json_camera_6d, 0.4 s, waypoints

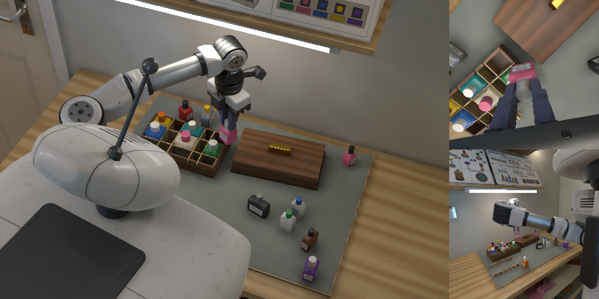R 9 -69 1583, -1 67 74, 65 57 -51, 19. Base. Camera 1303, 1 -66 -75
{"arm": {"position": [0.009, -0.069, 1.583], "rotation": [0.762, -0.477, 0.438, 0.647, 0.570, -0.506], "gripper": 0.019}, "base": [0.000, 0.000, 0.000]}

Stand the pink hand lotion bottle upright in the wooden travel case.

{"arm": {"position": [-0.011, -0.100, 1.611], "rotation": [0.397, -0.685, 0.611, 0.918, 0.302, -0.258], "gripper": 0.000}, "base": [0.000, 0.000, 0.000]}
